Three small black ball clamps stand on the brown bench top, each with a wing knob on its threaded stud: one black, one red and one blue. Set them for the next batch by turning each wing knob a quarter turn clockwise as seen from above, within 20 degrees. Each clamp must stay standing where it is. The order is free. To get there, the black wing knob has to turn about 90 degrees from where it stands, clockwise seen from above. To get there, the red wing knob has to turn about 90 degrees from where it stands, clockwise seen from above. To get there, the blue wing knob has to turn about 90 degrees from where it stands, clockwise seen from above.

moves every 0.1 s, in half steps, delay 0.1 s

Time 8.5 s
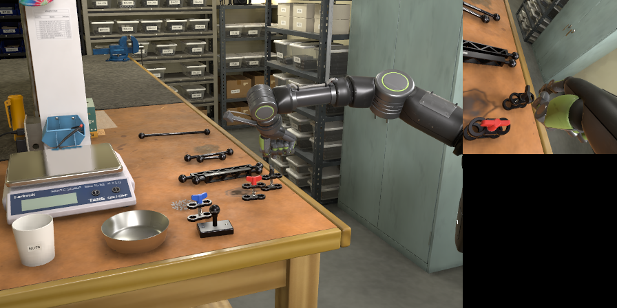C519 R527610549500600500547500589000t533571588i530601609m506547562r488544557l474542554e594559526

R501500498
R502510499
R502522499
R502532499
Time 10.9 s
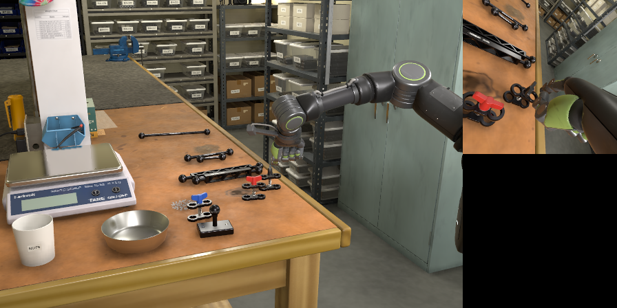C519 R534615551500600500513500599000t533571588i530604607m506547562r488544557l474542554e608556536

R499466496
R501480496
hold
R501498498
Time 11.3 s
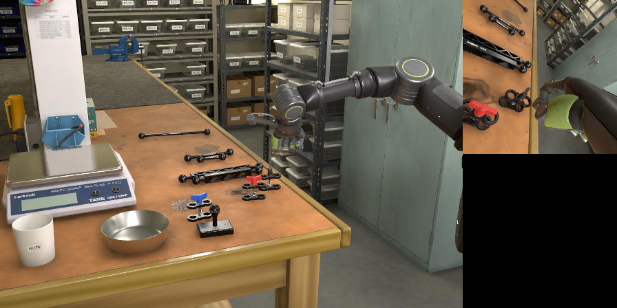C519 R533609551500600500513500599000t533571588i530604607m506547562r488544557l474542554e608553535

hold
R499498496
R492504494
R485512490
R482524488
R484534488500500500500e481518497
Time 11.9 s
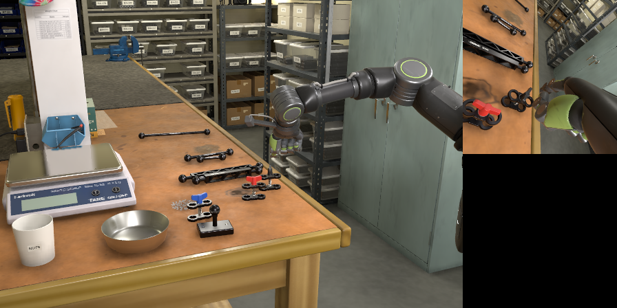C519 R532610550500600500513500599000t533571588i530604607m506547562r488544557l474542554e607554534

R492534492e486520502
R497526497
R501520496
R500516494
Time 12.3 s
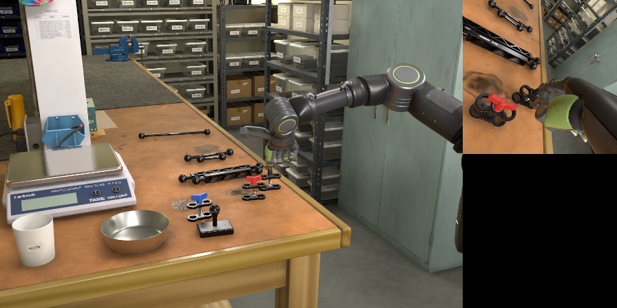C519 R529617549500600500513500599000t533571588i530604607m506547562r488544557l474542554e604557534

R500516494
R501516498498498499500i500499500
R506516498496492499500i500497501
R511514501495486497500
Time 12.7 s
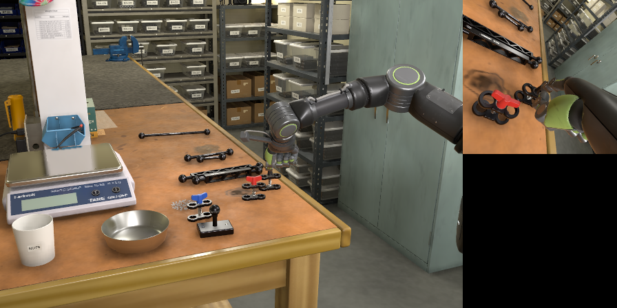C519 R529619548499600502512498599000t533571588i531608606m506547562r488544557l474542554e603558534

R518512504495474497500
R522512506495462497500
R527512509495458497500i499494502
R527512509495458497500i499493503e560508538
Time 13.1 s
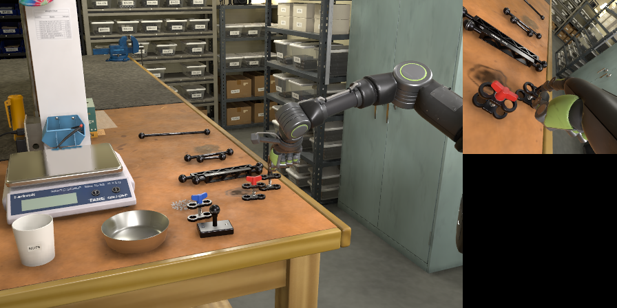C519 R533619549499600502491498600000t533571588i531609605m506547562r488544557l474542554e613556539

R523512508495466497500i498491504
R519512507495476497500
R510508506495488495500i498492503
R505506505i497490504
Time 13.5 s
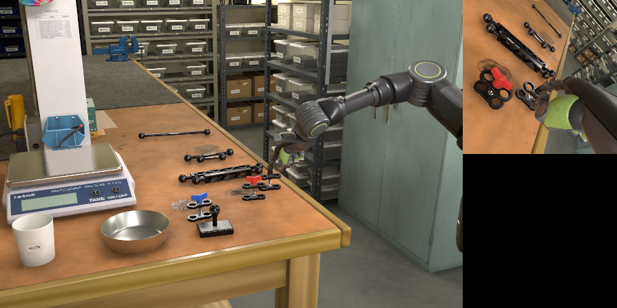C519 R536619550498600502470497595000t533571588i532607606m506547562r488544557l474542554e620557543

R501502504
R501500504i497491503
R502496501
R502490501
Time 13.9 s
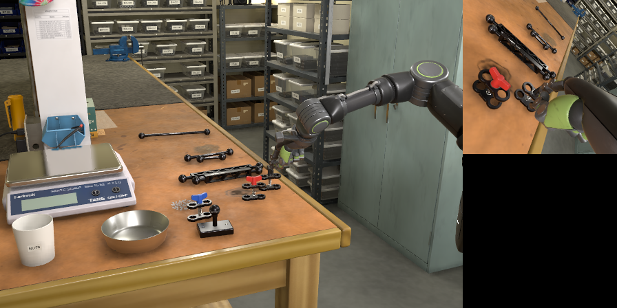C519 R536618552499600501468499595000t533571588i531603608m506547562r488544557l474542554e621557544

R504476501
R504462501i499499500
R506458500i501505499
R509466502i502506498
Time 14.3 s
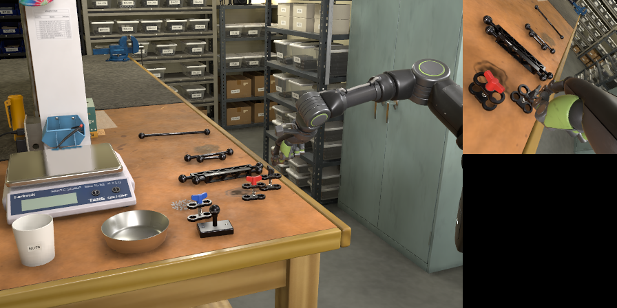C519 R537614552500600500469500595000t533571588i529597609m506547562r488544557l474542554e623555543

R507480502i502506498
Ri501503499
hold
hold
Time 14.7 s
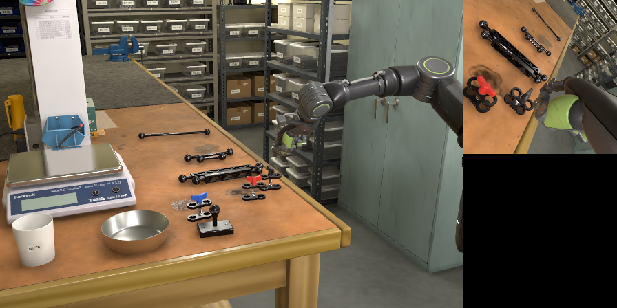C519 R538609553500600499469501595000t533571588i530604607m506547562r488544557l474542554e624554543

R499496496500490500500
R497494495500476500500e518512512
R492494494502452499500
R485496492502432501500
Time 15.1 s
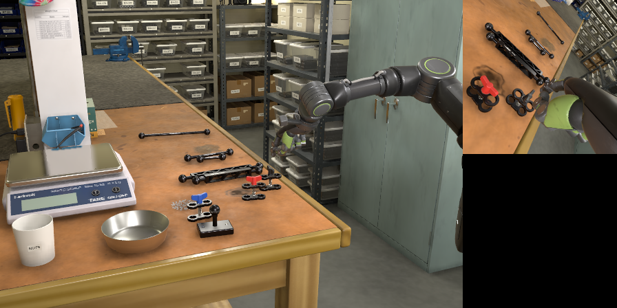C519 R538609553500600499461501592000t533571588i530604607m506547562r488544557l474542554e626555544

R481496491501418502500
R480498489500412500500
R483500490501420502500
R486502493501434502500e514530513
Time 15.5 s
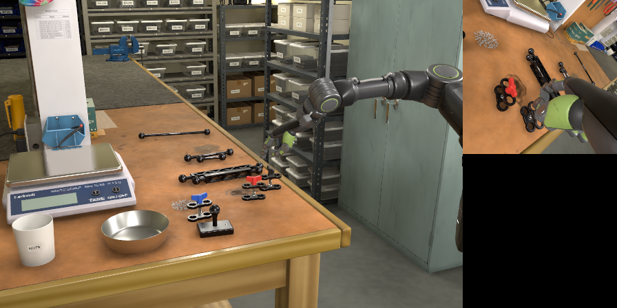C519 R534609551501600500418501558000t533571588i530604607m506547562r488544557l474542554e633560548

R490502494501454502500
R495504495500472500500
R497500495498486501500
R499498496
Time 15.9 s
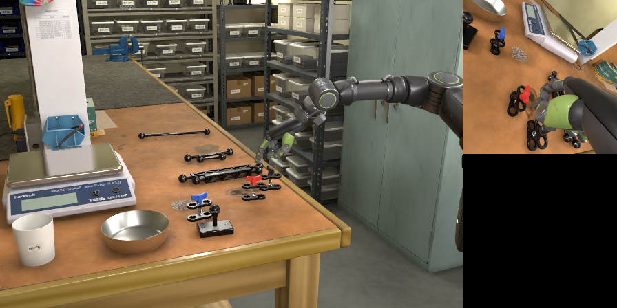C519 R532609550500600501403500525000t533571588i530604607m506547562r488544557l474542554e635564549

hold
hold
hold
R505510497
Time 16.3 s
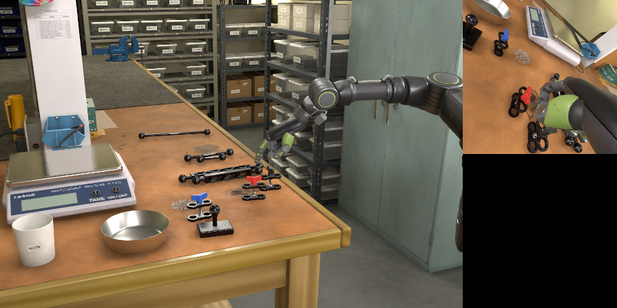C519 R532609550500600500403500523000t533571588i530604607m506547562r488544557l474542554e635564550

R509524495
R507534496
R505538495
R503534497
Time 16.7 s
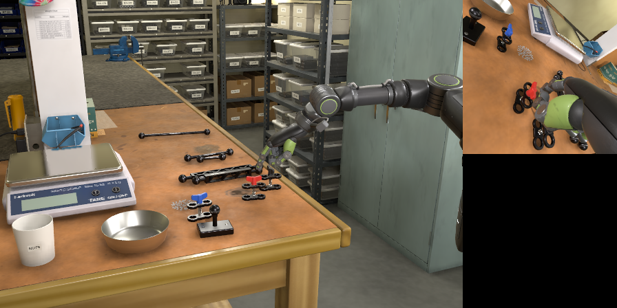C519 R533615550500600500403500523000t533571588i530604607m506547562r488544557l474542554e636565550

R503524497
R503516497
R503518497501502498500
R500516492501510498500
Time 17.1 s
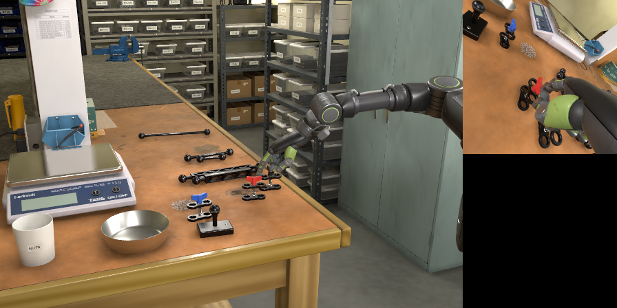C519 R533619550498600500403498523000t533571588i530607606m506547562r488544557l474542554e636567550

R500516485499520496500i500497501
R498514476498534494500
R496514468500548494500i500495502
R492514463500556494500e452474484
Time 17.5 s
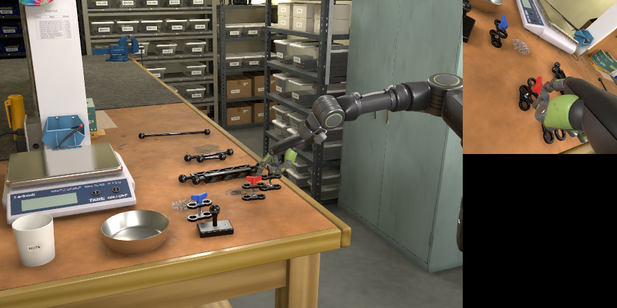C519 R533619547497600500409497541000t533571588i530608606m506547562r488544557l474542554e635565550

R488514464498558494500e440474479
R484514465498558494500i501494502e431474473
R482514465498558492500i501493503
R478514466496556493500i501493503
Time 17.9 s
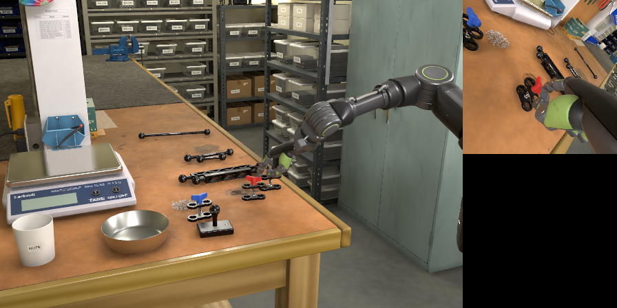C519 R531619540497600502433497574000t533571588i530607606m506547562r488544557l474542554e625559546

R475514469496556493500
R472514474497556495500i501491503
R471516477497556495500e422508451
R467516478497558495500e421520447
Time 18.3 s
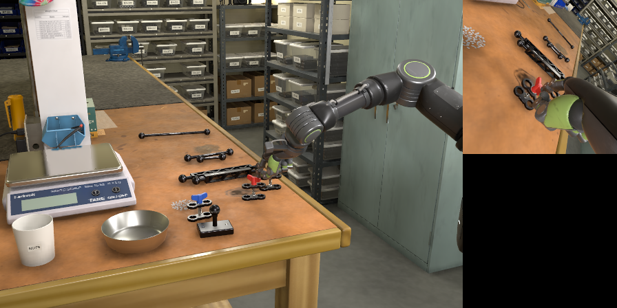C519 R526619534497600502468497595000t533571588i530606607m506547562r488544557l474542554e610555537

R466516480495556495500i501492502
R469516486495546495500
R475516490495532495500i501492503
R482516495493516496500i501491503
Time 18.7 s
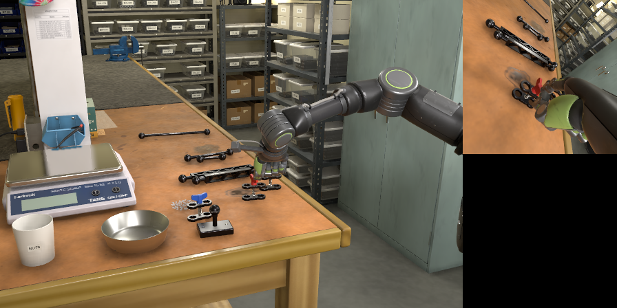C519 R520619532498600503505497600000t533571588i530605606m506547562r488544557l474542554e595558526

R489516497
R494514500493500498500
R497510503i501491503
R497506503i501491503
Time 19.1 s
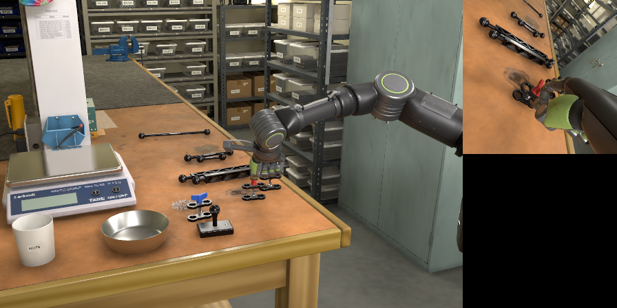C519 R518618531499600503510497599000t533571588i530604607m506547562r488544557l474542554e592560522

R497504503
R499498502
R500492500
R499478498i501496501
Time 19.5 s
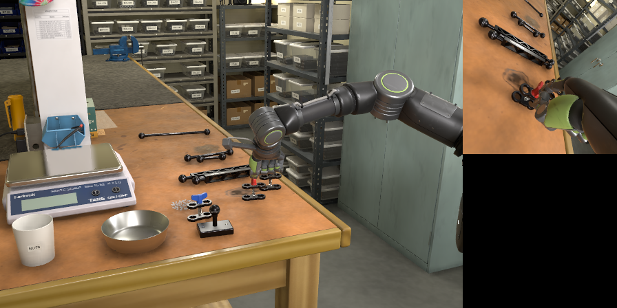C519 R518617532499600502510498599000t533571588i530599609m506547562r488544557l474542554e592559523

R503462497i500497501
R508458498i500505499
R510466499i499507498
R508482498i499507498
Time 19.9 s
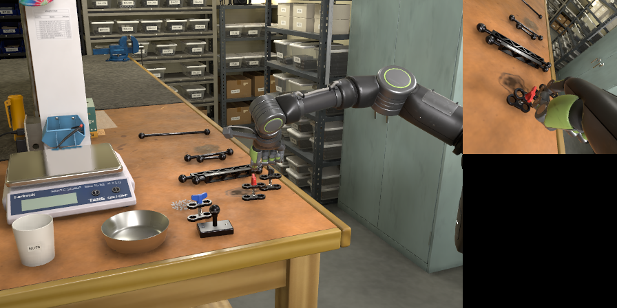C519 R519611533500600500510500600000t533571588i531598609m506547562r488544557l474542554e594557523

hold
Ri500502499
R499498498
hold
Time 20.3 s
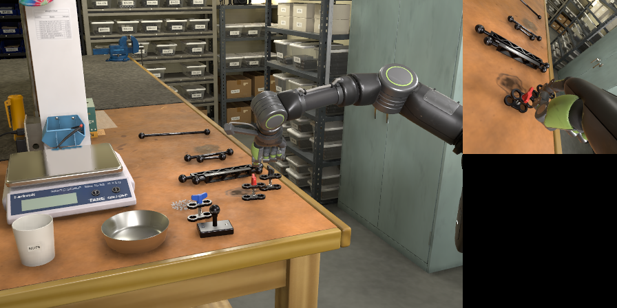C519 R519610533500600500510500600000t533571588i530604607m506547562r488544557l474542554e594556523

R501496498500498500500
R497492497500490500500e504502507
R491486496500478500500e509500512
R480484495498456499500e517496518
R471480491496436499500e525492524
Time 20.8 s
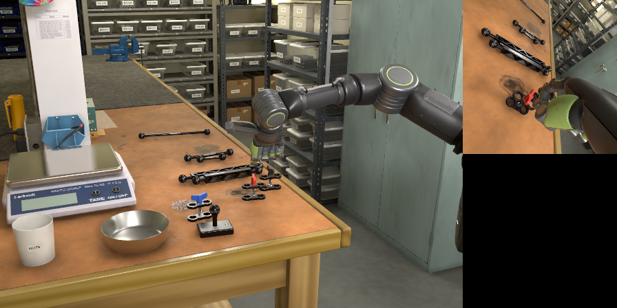C519 R518608532500600500502500600000t533571588i530604607m506547562r488544557l474542554e595556524

R464482491494424500500e524498529
R460486490493416498500e525506531
R458490491493412498500e518514528
R458492491495412497500e508522523
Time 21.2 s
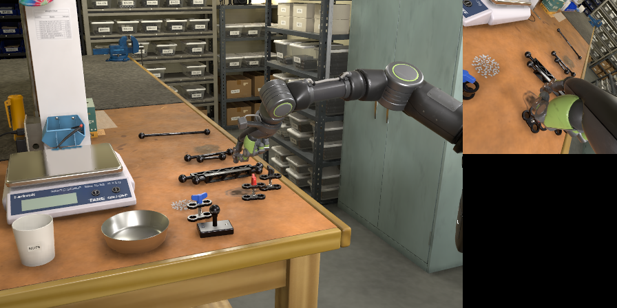C519 R511605531503600496452505587000t533571588i530604607m506547562r488544557l474542554e600555529

R458494489495412497500e498528515
R458496489497414497500e483534505
R458500489497414497500
R460506488498416494500
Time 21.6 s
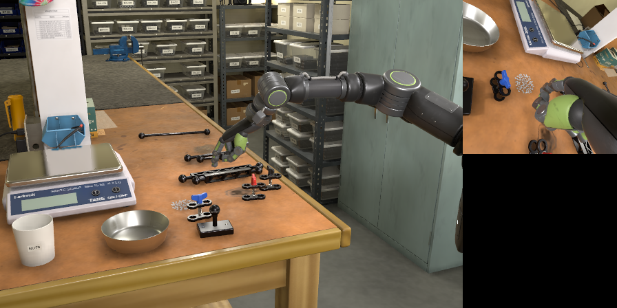C519 R502604529509600497409510541000t533571588i530604607m506547562r488544557l474542554e599561532

R464508491499428496500
R471510491499442498500
R481508493499460498500
R490506492502476499500
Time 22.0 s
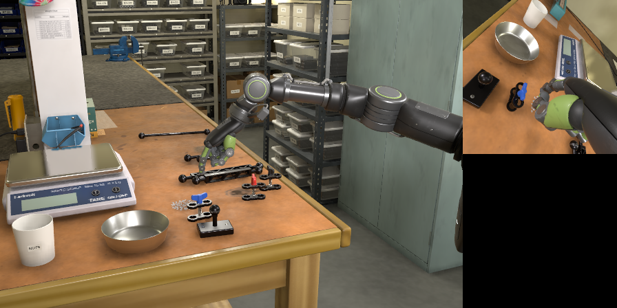C519 R494605528513599501401513490000t533571588i530604607m506547562r488544557l474542554e589568523

R497506495502484499500e465520423
R501506496e472516429
R501498496501496502500e488506462
R504500499
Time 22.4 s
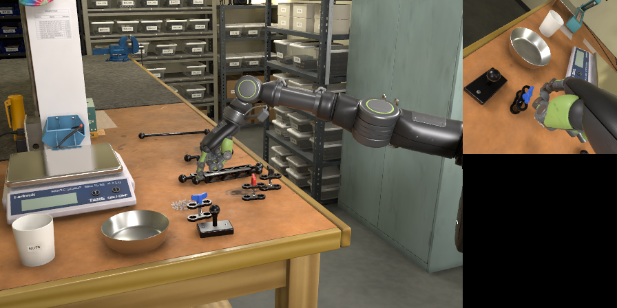C519 R493607527514599503404514477000t533571588i530604607m506547562r488544557l474542554e581572509

hold
hold
hold
hold
R502500501e518496553
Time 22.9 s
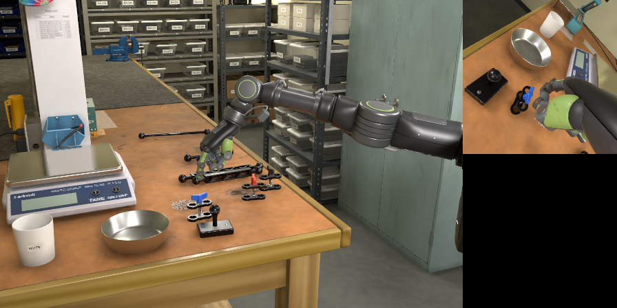C519 R493607527514599503404514476000t533571588i530604607m506547562r488544557l474542554e581572507

R509506502e537492590
R516512504500502500500
R516522500
R511532495
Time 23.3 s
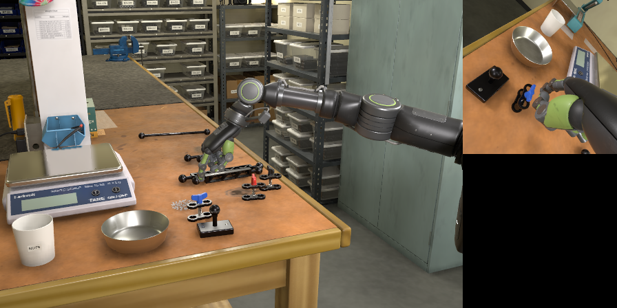C519 R494609528514599504404514477000t533571588i530604607m506547562r488544557l474542554e586571520

R509536495
R506530498
R504520501
R504514499
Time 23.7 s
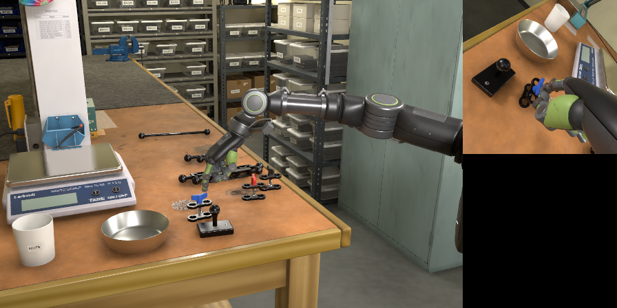C519 R496616528514599503404514477000t533571588i530604607m506547562r488544557l474542554e590573526

R505514495502506499500
R506514490501514498500
R507512481501528496500i500498501
R509512473501544496500
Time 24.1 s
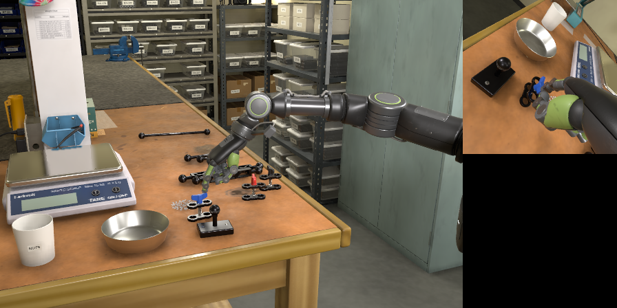C519 R497616527512599502402512482000t533571588i530606606m506547562r488544557l474542554e592572529

R507512465503552495500i500497501e509480504
R506512461501556496500i500496501e500476492
R502512460500556494500i500496502e492476477
R500512461500556494500e478480466
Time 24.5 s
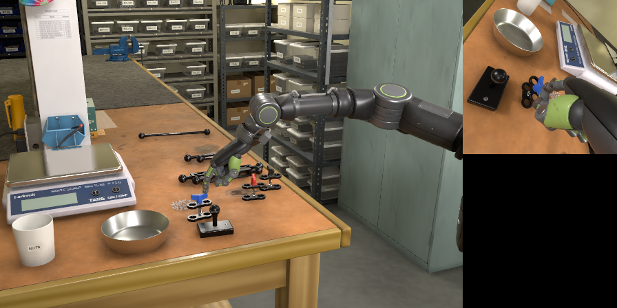C519 R498616521511599497402511516000t533571588i530605606m506547562r488544557l474542554e595567531

R496512462500556494500i501496502
R492512463500556494500
R488512464500556494500i502497501
R486514464498556494500
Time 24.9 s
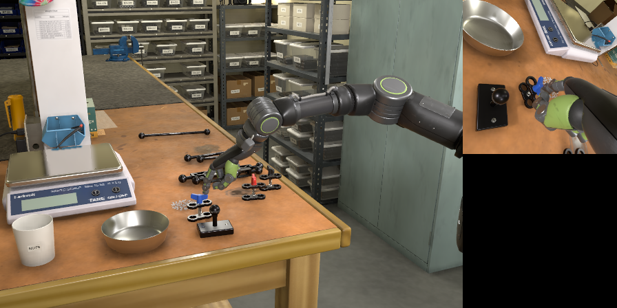C519 R497616514509599493417511554000t533571588i530604607m506547562r488544557l474542554e591562523

R482514465498552494500
R480514470498546494500
R482514478498532494500
R486514485
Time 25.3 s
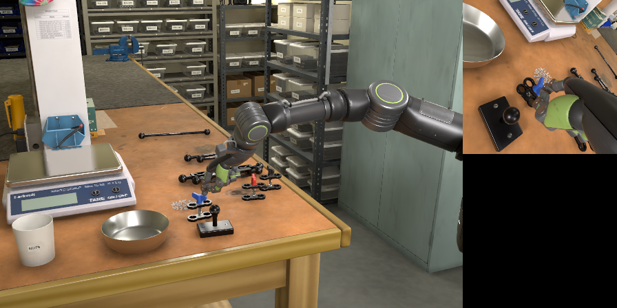C519 R494616508506599490443511581000t533571588i530604607m506547562r488544557l474542554e584564509

R492514492
R495514495497500495500i502498500
R495512497
R496508499
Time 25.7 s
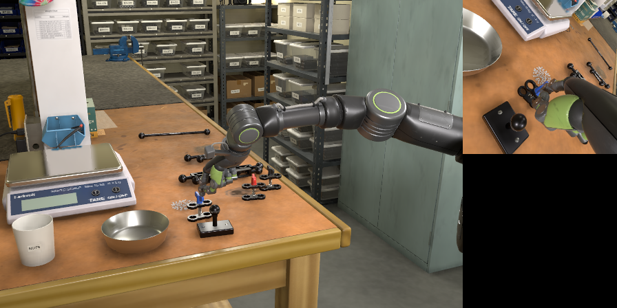C519 R492616507505599490449511585000t533571588i530604607m506547562r488544557l474542554e581567504

R496504501i502498501
R496502501i502497501
R498496501
R500492500i501500500
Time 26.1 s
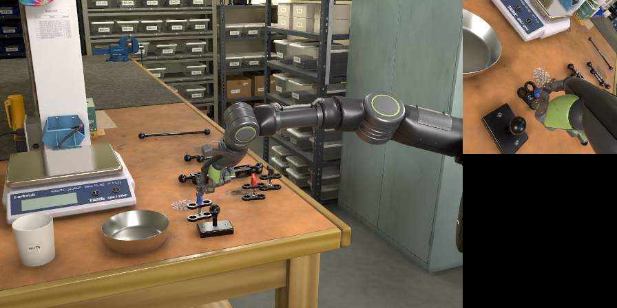C519 R491616507506599490449512585000t533571588i531602608m506547562r488544557l474542554e580568502

R502478501
R505460503i499502499
R508454506i499502499
R509462512
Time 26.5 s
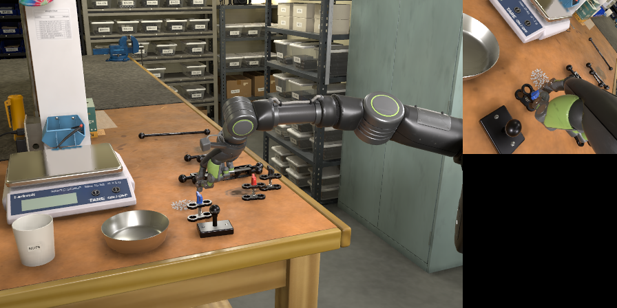C519 R491612508507599489449514585000t533571588i532602608m506547562r488544557l474542554e580567501

R508476512i499501500
hold
hold
hold
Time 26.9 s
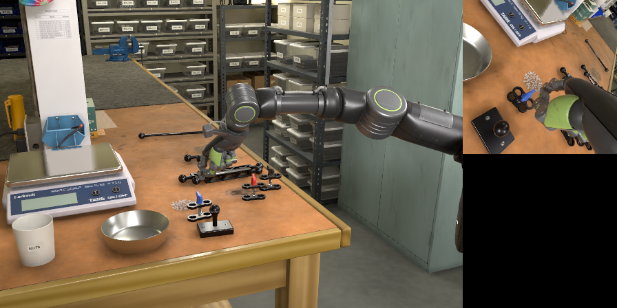C519 R492607510508599488449514585000t533571588i530604607m506547562r488544557l474542554e581565502

hold
hold
hold
R504498499
hold
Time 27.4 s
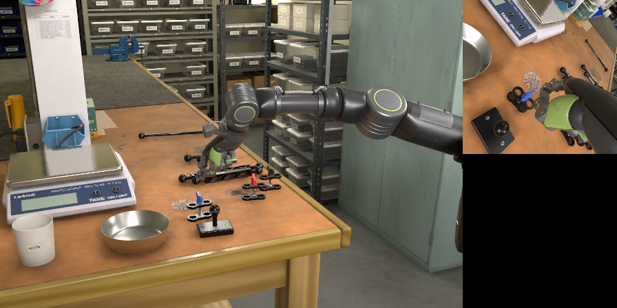C519 R492607510508599488449514585000t533571588i530604607m506547562r488544557l474542554e581565502

hold
hold
R501488498
R504472499
R514448496
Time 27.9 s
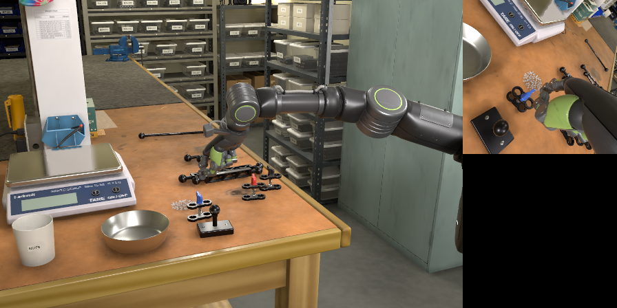C519 R492606510508599488449514585000t533571588i530604607m506547562r488544557l474542554e582564502

R528430495e518464520
R544430494
R554440494
R550460495
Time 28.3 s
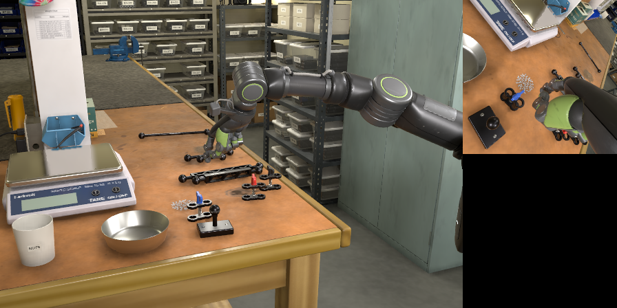C519 R499592509507599489449513585000t533571588i530604607m506547562r488544557l474542554e588554509

R536476494
R517490495
hold
hold
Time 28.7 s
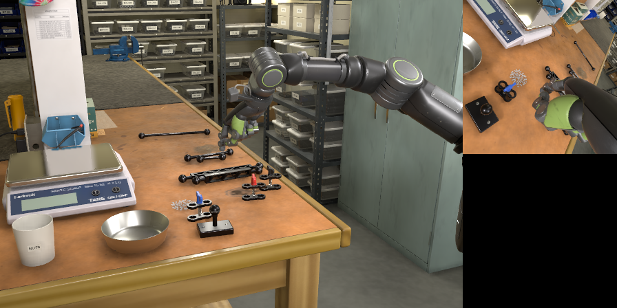C519 R505588509507599489449514585000t533571588i530604607m506547562r488544557l474542554e591550512

hold
hold
Rt500494506i499500500m500499503r500500501
Rt497475520i498499501m500498519r500496513l500498504
Rt492455526i496497502m500515543r499502537l500499522
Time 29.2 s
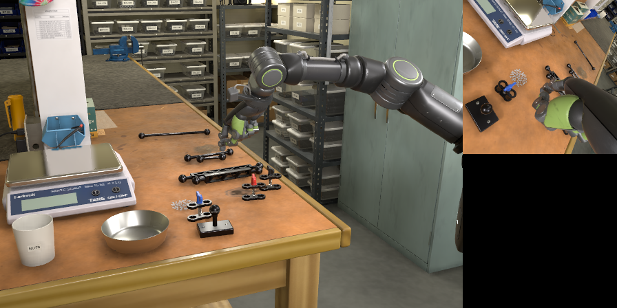C519 R505588509508599488449514585000t533570589i530604607m506547563r488544558l474542554e591550512

Rt488441521i496495503m500544548r499530552l498519540
Rt487449509i497497502m501557533r500558541l496550536
Rt489464501m501539513r501553519l496553518
Rt493481498m501520500r500533501l499538500
